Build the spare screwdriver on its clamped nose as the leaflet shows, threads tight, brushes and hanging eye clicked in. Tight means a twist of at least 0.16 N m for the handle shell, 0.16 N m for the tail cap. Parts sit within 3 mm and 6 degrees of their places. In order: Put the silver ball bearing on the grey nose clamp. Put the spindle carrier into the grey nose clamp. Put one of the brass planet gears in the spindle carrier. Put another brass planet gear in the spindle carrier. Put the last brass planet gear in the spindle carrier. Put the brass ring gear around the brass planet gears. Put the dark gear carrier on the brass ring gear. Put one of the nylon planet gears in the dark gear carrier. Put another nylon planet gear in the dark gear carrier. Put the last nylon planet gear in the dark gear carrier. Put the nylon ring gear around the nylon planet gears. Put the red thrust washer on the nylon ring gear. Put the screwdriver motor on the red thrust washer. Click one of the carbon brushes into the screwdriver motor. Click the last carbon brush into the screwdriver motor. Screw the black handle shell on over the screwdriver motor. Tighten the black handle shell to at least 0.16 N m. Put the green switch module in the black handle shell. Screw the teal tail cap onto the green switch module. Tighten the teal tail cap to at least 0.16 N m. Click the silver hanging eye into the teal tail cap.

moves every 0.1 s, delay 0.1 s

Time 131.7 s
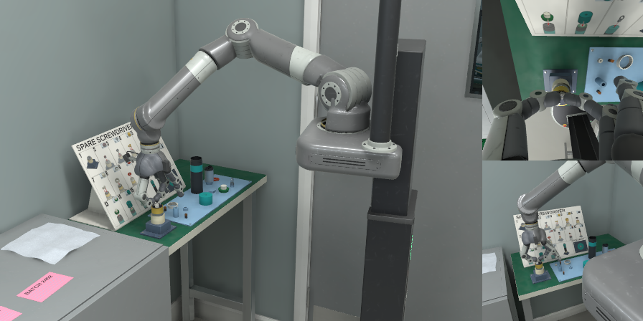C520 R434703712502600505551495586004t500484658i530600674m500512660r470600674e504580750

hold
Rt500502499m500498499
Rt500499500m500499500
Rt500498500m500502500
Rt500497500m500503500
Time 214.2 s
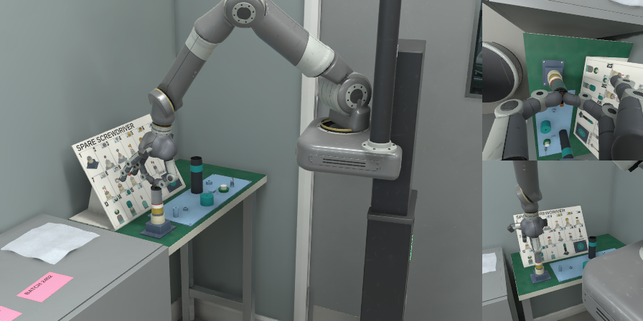C520 R435685708483598510413480545000t500487658i530595676m500510659r470595676e504545666

hold
hold
hold
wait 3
Rt500509495m500486492
Rt500499500m500499500
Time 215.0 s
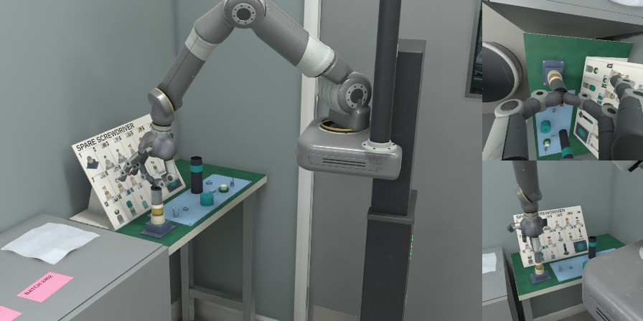C520 R435685708483598510413480545000t500487658i530595676m500510660r470595676e504545665

Rt500498500m500501500
Rt500497500m500503500
Rt500496500m500505500
Rt500495500i500508496m500507500r500508496
Ri500519490m500505500r500519490
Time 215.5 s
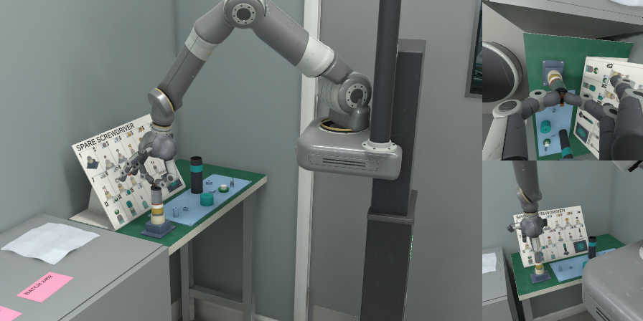C520 R435685708483598510413480545007t500483658i530595676m500513660r470595676e504545665

Rt500498500i500520488r500520488
Ri500518488r500518488
Ri500512491r500512491
Ri500508494r500508494
Rr500504496
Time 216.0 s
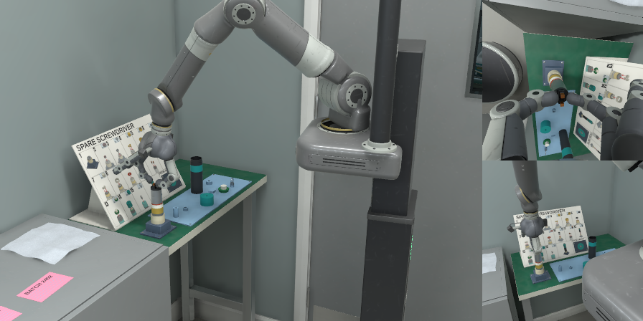C520 R435685708483598510413480545013t500481658i530621661m500517660r470620661e504545665

Ri500501498
Ri500502498r500502498
Ri500504497r500505496
R500495501i500503497
R501487502500499500500i500502498r500503497
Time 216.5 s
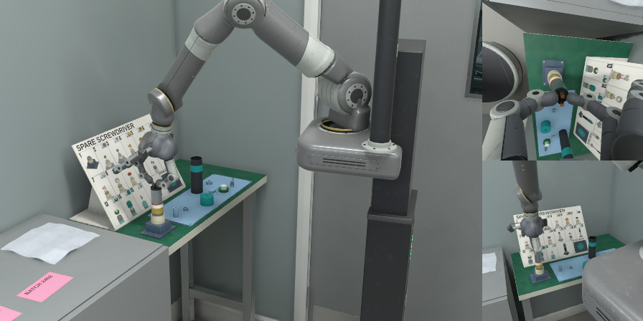C520 R435685708483598510413480545013t500481658i530623658m500517660r470623658e504545665

R505484512500494499500t500492500i500501499m500509500
R511488530499486498500t500484500m500517500
R514495545498480497500t500483501m500516501
R517500552498477496500
R518502553499475496500
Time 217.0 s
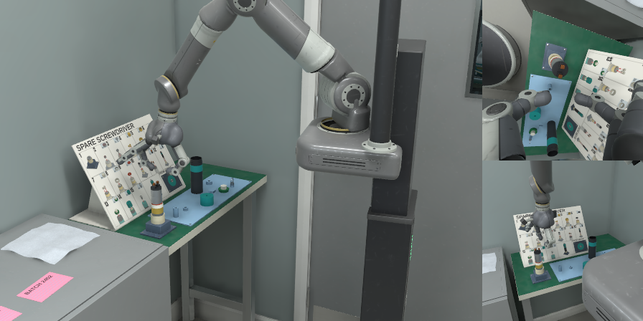C520 R439679722484599505404484523042t500467658i530624657m500532660r470625657e506539678

R518502554500474496500
R518502556500475496500e500504545
R519502556500475496500e500507543
R518503555500474496500e501509541
R518503555501474496500e502511539
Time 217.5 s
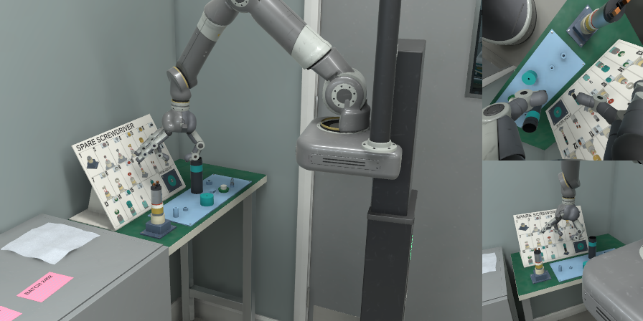C520 R450681752491600498404491475049t500462659i530624657m500534661r470625657e506540704

R518503555501474497500e504511537
R519503554501475497500
R518505552502476497500
R516510547503478497500
R512514535502483498500
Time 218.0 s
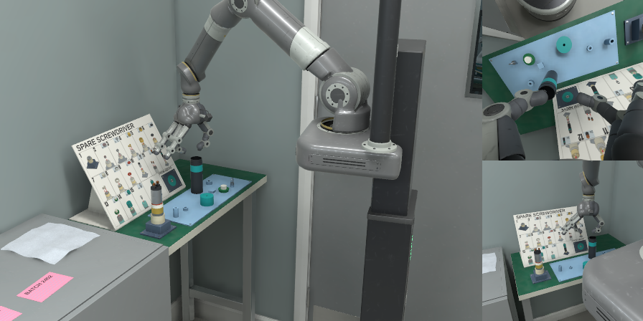C520 R459683779498600498424497435049t500462659i530624657m500534661r470625657e508547725

R505517517501492499500
R501514505501498500500
R500509500
hold
hold
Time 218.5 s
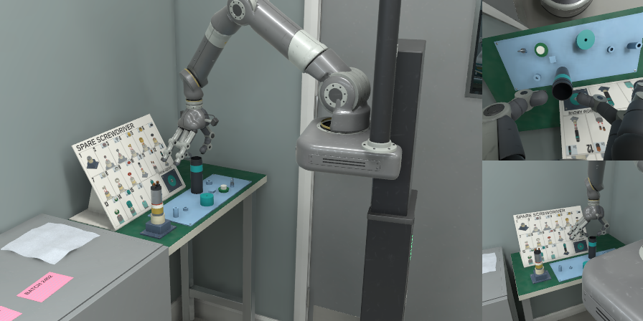C520 R462690789501600499435500424049t500462659i530624657m500534661r470625657e507553733

R500500499
hold
hold
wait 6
R501506500
R501512500
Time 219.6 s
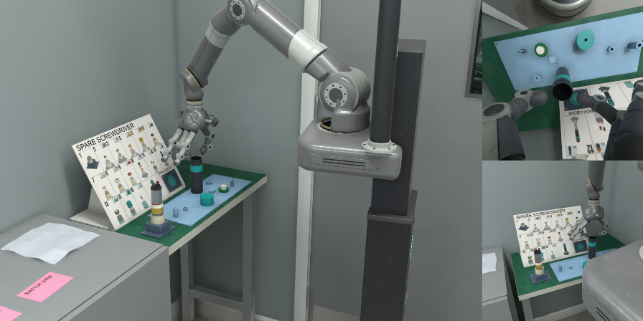C520 R462690789500600500435500424049t500462659i530624657m500534661r470625657e507553733

R500516500
R500517500
R500514500
R500511500
R500506500
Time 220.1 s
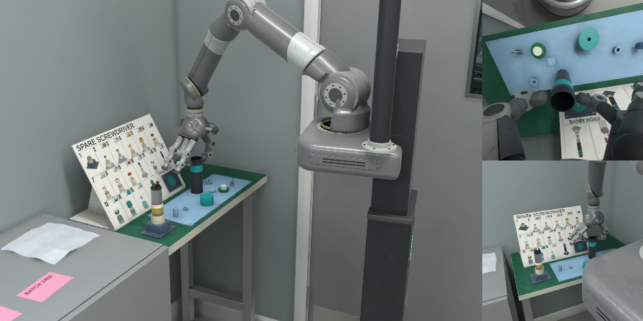C520 R462698789501600500435500424049t500462659i530624657m500534661r470625657e505558735

hold
hold
Rt500505499m500496499
R500500500
hold
Rm500495500
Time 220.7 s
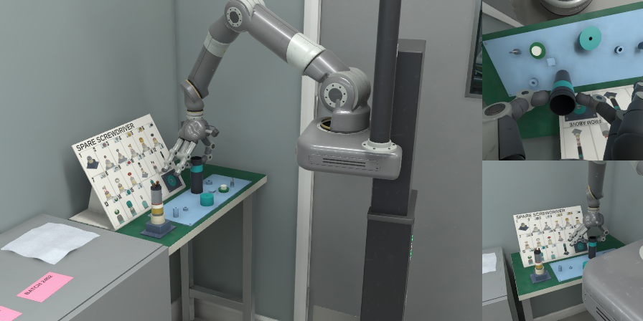C520 R462699789500600500435500424044t500465658i530624657m500532660r470625657e505559736

Rt500503499m500498499
Rt500507498i500496504m500493497r500495504
Rt500510497i500493506m500488495r500493506
Rt500510496i500493506m500486494r500493506
Rt500510496i500492506m500485494r500492506
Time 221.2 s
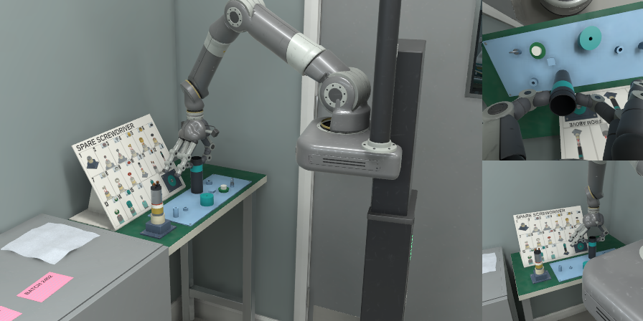C520 R462700789500600500435500424039t500469658i530620661m500530660r470620661e505559736

Ri500492506r500492506
Rt500509497i500492506r500492506
Ri500492505r500492505
Ri500492505r500492505
Ri500494504r500492505
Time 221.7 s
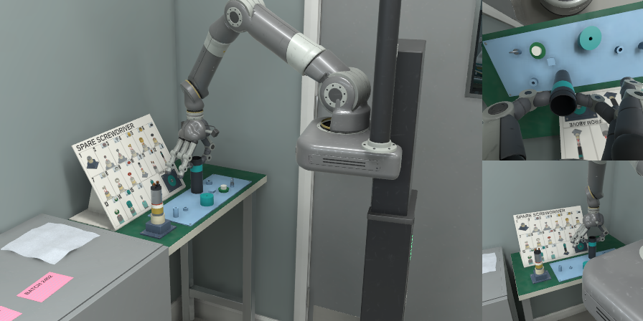C520 R462700789500600500435500424038t500469658i530608670m500530659r470608669e505559736

R500499500i500494504r500492505
R500497500
R500493500i500499500
R500488500
R499478497500498500500e504486490
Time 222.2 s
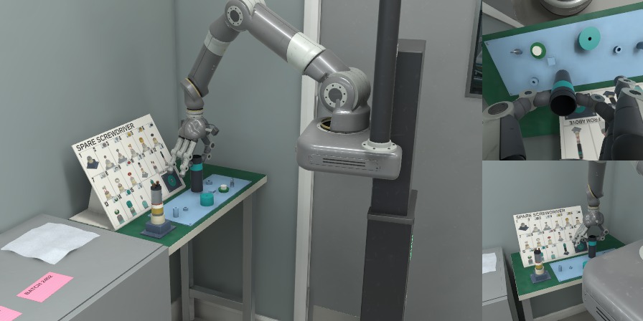C520 R462697789500600500435500424038t500469658i530601674m500530659r470599675e505558736

R498469491500494500500i500497501e507479485
R492466475500483500500e509474481
R486469459500472500500i500495502
R483473450500467500500i500495502
R483475449500465499500
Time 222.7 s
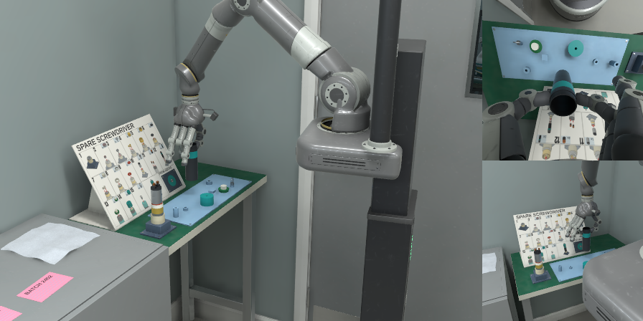C520 R458681776499600500462500408038t500469658i530598675m500530659r470599675e510546727

R483475449500465499500
R483476449499465499500
R483476448499465500500
R482475449499465500500e508486480
R483475449500465499500
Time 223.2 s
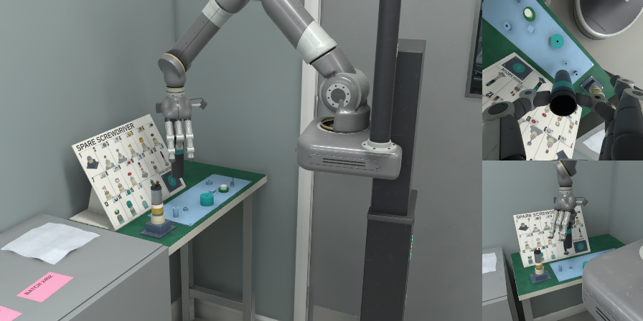C520 R448668747500600500529500404038t500469658i530595676m500530659r470599675e516535716

R482476448500465500500
R483476449499466500500
R484477450499466500500
R484484453500468500500e501499497
R486493459500473500500e498504507
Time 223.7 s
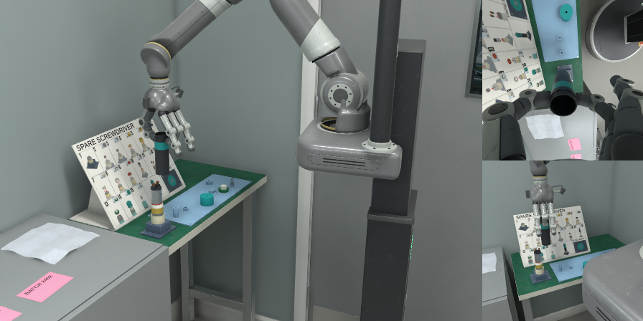C520 R439655719500600500582500443038t500469658i530595676m500530659r470599675e519529707

R491504476499484500500e495507513
R497511492499494500500e494507513
R500510499e496506511
R501505500e499503508
Re500502504
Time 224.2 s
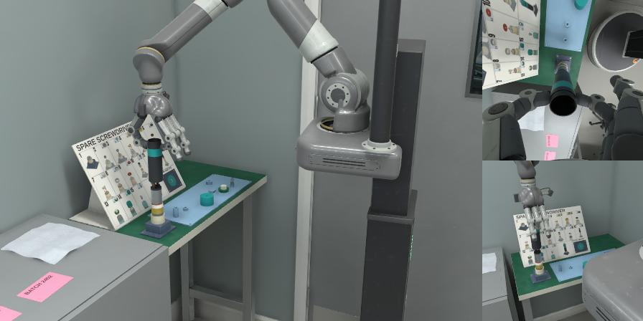C520 R436658710500600500592500462038t500469658i530595676m500530659r470599675e517532712

hold
hold
hold
R500500500
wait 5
R499501501500500499500
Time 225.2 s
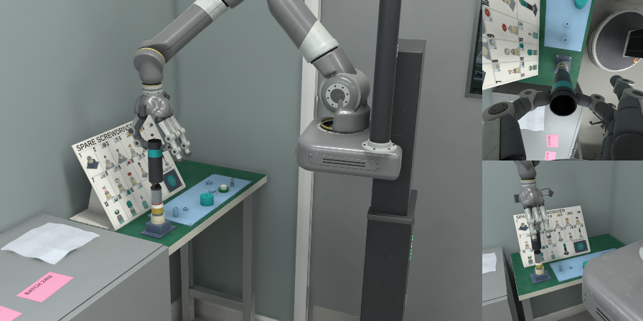C520 R436658710500600500592500461038t500469658i530595676m500530659r470599675e518533713

R499503501
R499506501500500499500
R500507501
R500509500
R500511500
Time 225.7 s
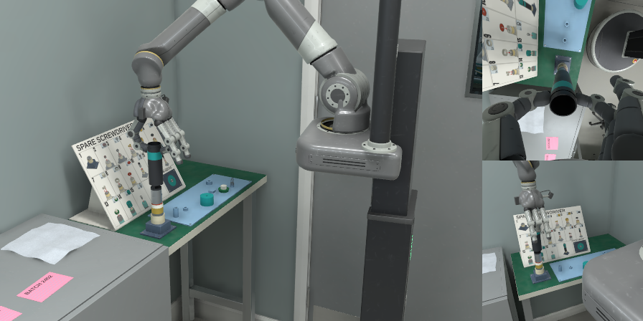C520 R436661711501600500592499461038t500469658i530595676m500530659r470599675e516534713

R500514500
R500517500
R501520499
R501521498
R501518499
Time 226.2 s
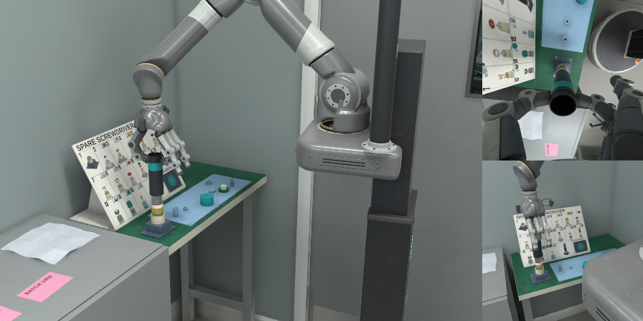C520 R436670710501600500592499461038t500469658i530595676m500530659r470599675e512538714

R500513500
R500508500
R501505500
R500504500
R500504501
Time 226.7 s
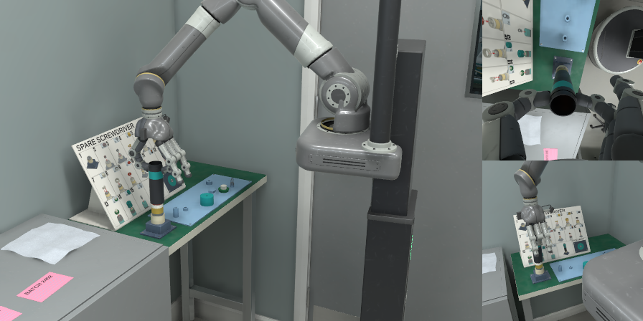C520 R436676710501600500592499461038t500469658i530595676m500530659r470599675e509541715

R500504501
R500504500
hold
hold
hold
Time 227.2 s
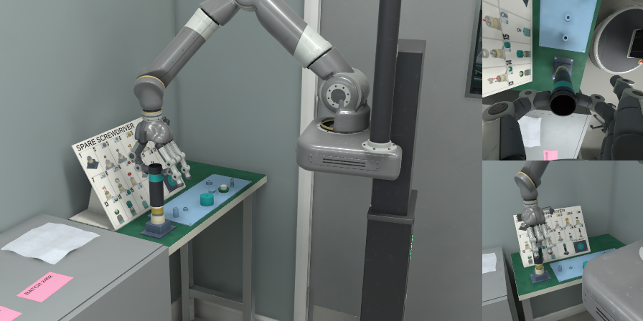C520 R436678710501600500592499461038t500469658i530595676m500530659r470599675e508542715

R501502500
R501506501
R500508501
R500507500
R500507499
R500508500
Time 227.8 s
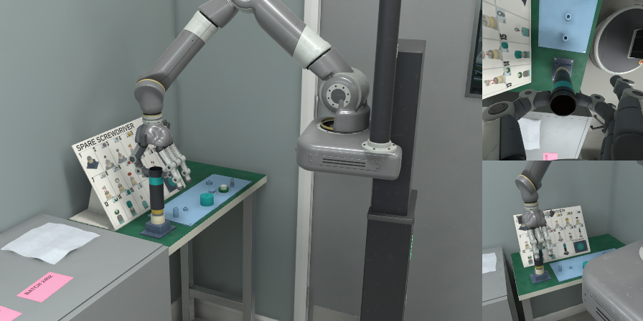C520 R436681710501600500592499461038t500469658i530595676m500530659r470599675e507544716

R500508500
R500506500
R500504500
R500503500
R500502500
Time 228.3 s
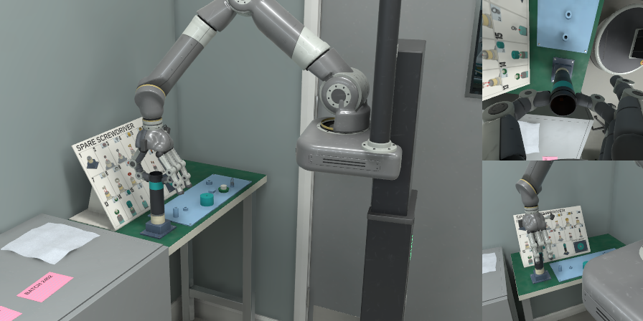C520 R436685710501600500592499461038t500469658i530595676m500530659r470599675e505546716

hold
hold
R500500500500513500500
R500500500500527500500
R500501500500540500500
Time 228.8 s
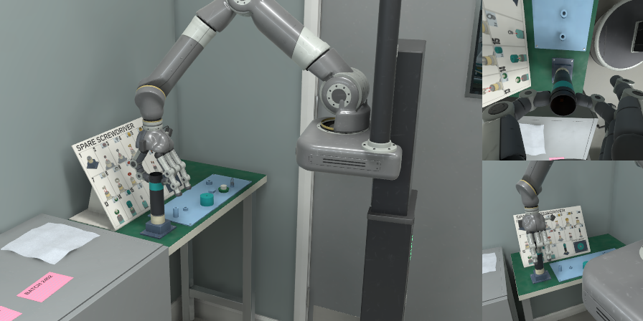C520 R436685710501600500586499449038t500469658i530595676m500530659r470599675e505546715

R500501500500551500500
R500500500500555500500
R500500500500556500500e496497478
R500501500500556500500
R500501500500556500500
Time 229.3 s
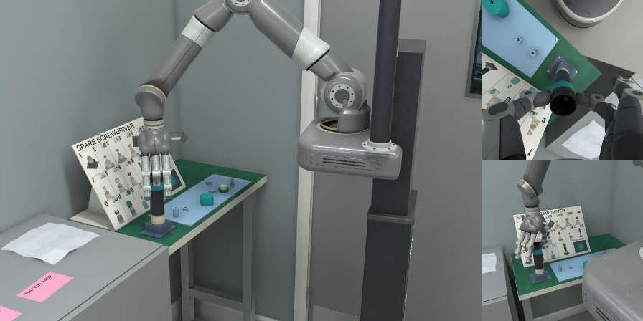C520 R436685710500600499505499400038t500469657i530595676m500530659r470599675e503544706

R500500501500556500500
R500500501500556500500
R499501500500556500500
R499501501500556500500
R500500501500556500500e496503474
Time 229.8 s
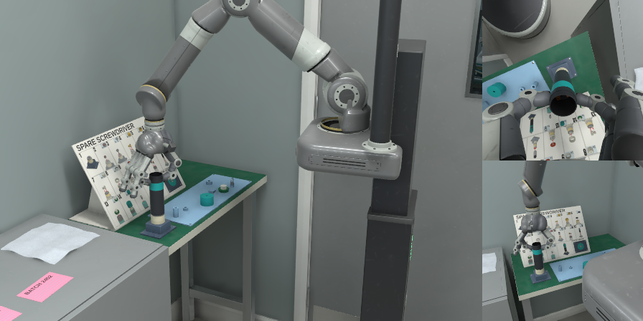C520 R436685710499600499420498440038t500469657i530595676m500530659r470599675e502543695

R500501501500556500500
R500501501500555500500
R500501501500556500500
R500501501500556499500
R500501501500556500500
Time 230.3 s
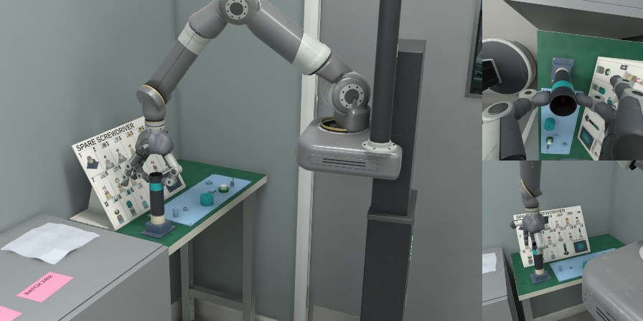C520 R436685710498600501414498552038t500469658i530595676m500530659r470599675e500545681

R500501501500556500500e495512472
R500501501500556500500
R500501501500555500500
R500501501500555500500
R500501501500556500500
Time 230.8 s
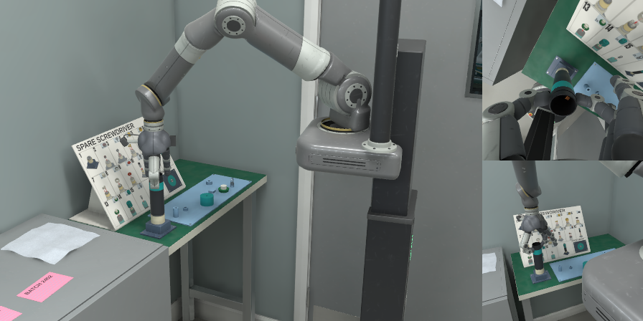C520 R436685710499600501505499600038t500469658i530595676m500530659r470599675e498551666

R500501501500556500500
R500501501500556500500e496522475
R500501501500556499500
R500501501500555499500
R501501501500556500500
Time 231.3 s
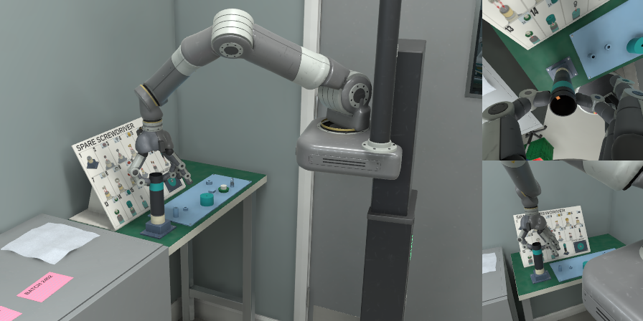C520 R436685710501600501590499543038t500469658i530595676m500530659r470599675e496562653

R501501501500556500500
R500501501500554500500
R500501501500545500500
R500501501500532500500e498518490
R500501501500517499500
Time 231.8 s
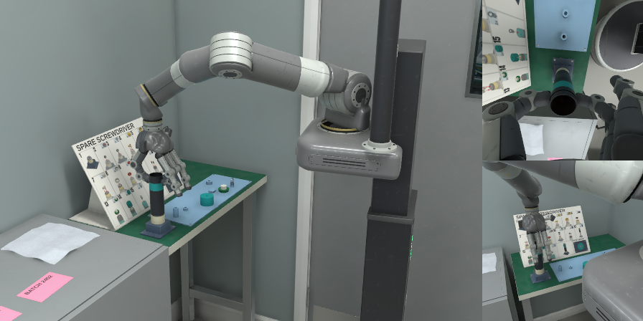C520 R436685710501600500590499456038t500469658i530595676m500530659r470599675e495574644

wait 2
Rt500506498m500488496
Rt500502499m500496499
Rt500499500m500501500
Rt500498500m500501500
R501501500t500496500m500502500
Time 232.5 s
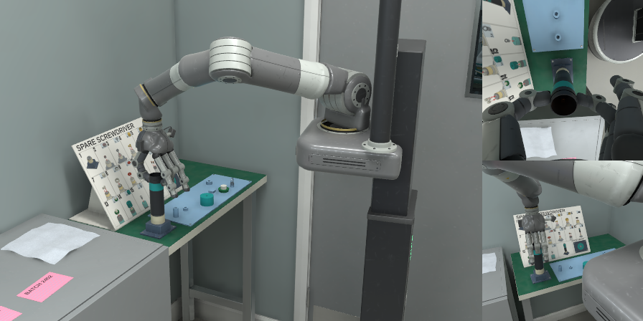C520 R436685710501600500582499443041t500468658i530595676m500533660r470599675e495577642

Rt500496500m500502501
hold
Ri500502499r500502499
Rt500498501i500515492r500513492
Ri500517491r500519488
R500500500500498500500i500516490r500518487
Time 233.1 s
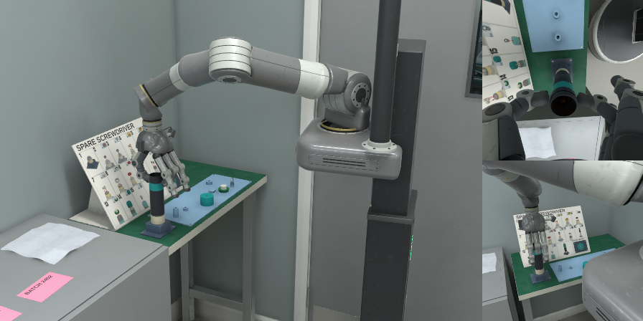C520 R436685710502600500582499443047t500465658i530596675m500535661r470600674e495577642

R500500500500488500500t500499500i500515489r500512491
R501500500500475500500i500513490
R501499500500460500500r500508493
R500499501500449500500i500505496r500505496
R500500501499445500500
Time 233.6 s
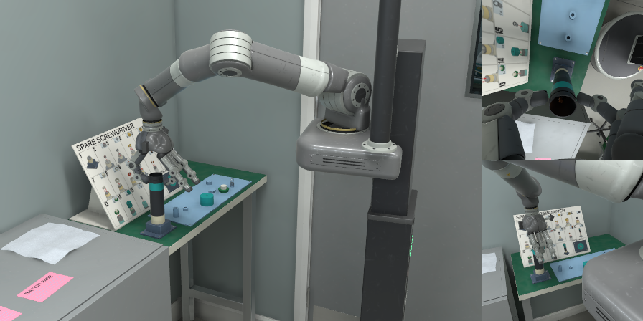C520 R436686710502600500595499468048t500463658i530622660m500535661r470621661e495572645

R500500500499444500500r500501499
R500499500500444500500
R500499500500444500500e503481519
R500500500500444500500
R500500500500445500500
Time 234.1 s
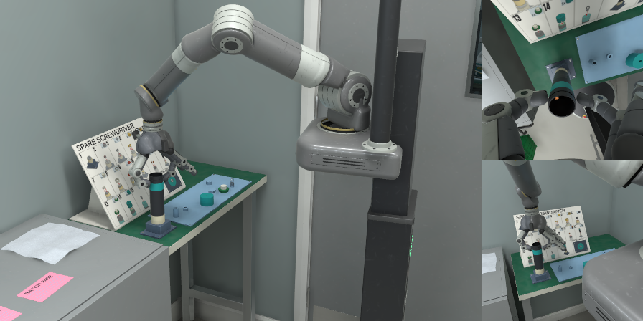C520 R436685710501600501566498575048t500463658i530625657m500535661r470624657e496559656

R500499500500445500500
R500499500499444500500
R500500500499444500500
R500500500500445500500
R500499500500445500500
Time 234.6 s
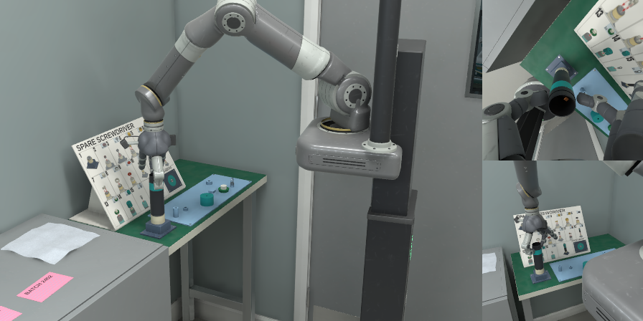C520 R436686710499600501465499594048t500463658i530625657m500535661r470625657e498550671

R500499500500444500500e503491524
R500500500499444500500
R501501500499445500500
R500500501500445500500
R500499500500445500500
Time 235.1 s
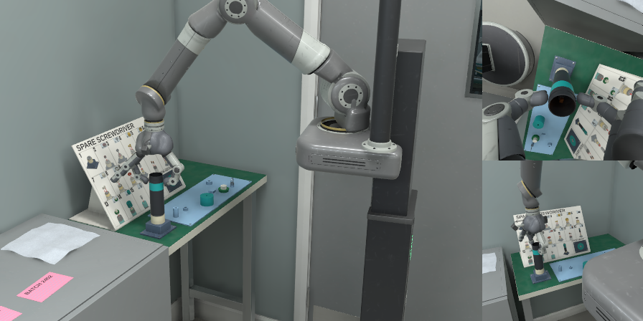C520 R436686710499600500401499513048t500463658i530625657m500535661r470625657e500545685

R500500499500445500500
R500500500500445500500e503499520
R500499501500445500500
R500499500500444500500
R500500500500444500500
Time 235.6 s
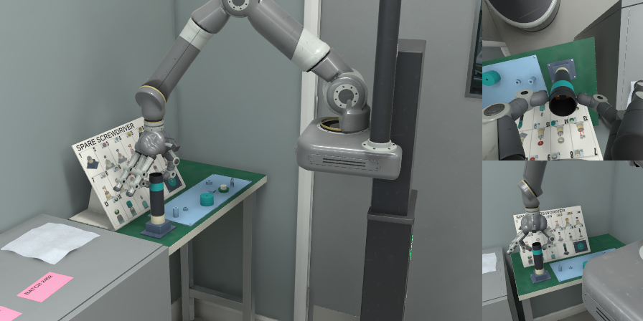C520 R436686710499600499433499426048t500463658i530625657m500535661r470625657e502543698

R500501500500445500500
R500500500500445500500
R500500500500445499500e502503518
R500500501500445499500
R501500500499446500500t500504499m500496499
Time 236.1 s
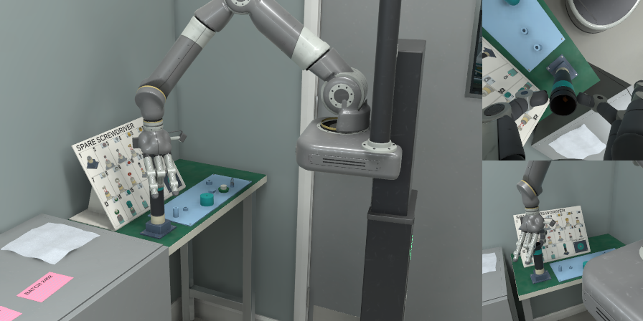C520 R436685710500600499533499406048t500463658i530625657m500535661r470625657e503545709

R501500500499455500500m500495499
R500500500500468500500t500504500
R499500499500483500500t500505500m500499500
R500500500t500502500m500499500
Rt500504499i500497503m500493498r500498502
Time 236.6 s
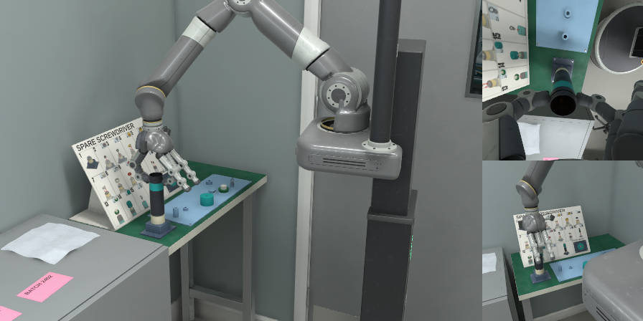C520 R436685710502600500592499461041t500467658i530625657m500532660r470625657e504546717

Rt500507497i500493506m500487495r500494505
Rt500509496i500493506m500484493r500493506
Ri500492506r500492506
R500500500500502500500t500509497i500492506m500485494r500492506
R500500500500513500500i500492506r500492506
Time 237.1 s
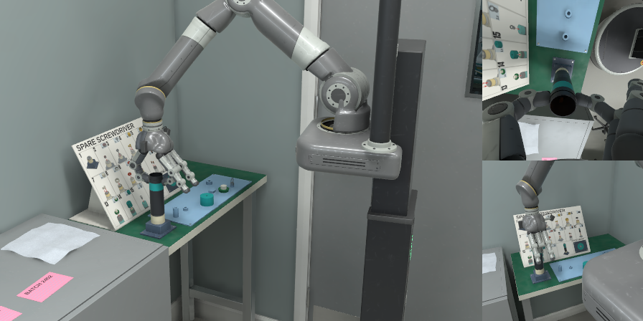C520 R436686710502600500592498461038t500468657i530619662m500530660r470619662e504546717

R500499500500526500500i500492505r500492505e498497488
R500500500500540500500i500492505r500492505
R500500500500551500500i500492505r500492505
R500500500500555500500i500492505r500492505
R500500500500556500500
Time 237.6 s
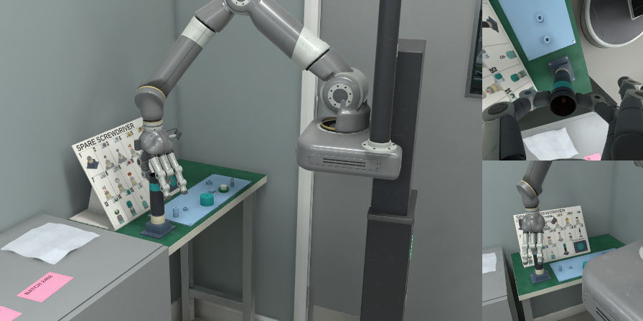C520 R436686710501600499564499423038t500469657i530606671m500530659r470607670e503545711

R500500500500556500500
R500500500500556500500
R500500500500556500500e496499476
R499500500500556500500
R499500500500556500500
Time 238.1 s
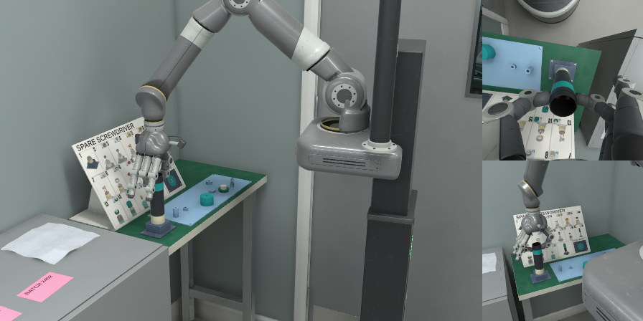C520 R436686710499600499452498412038t500469657i530599675m500530659r470600675e502543700

R499500501500555500500
R499500501500555500500
R499500501500556500500
R500500501500556500500
R500500501500555499500e496507472
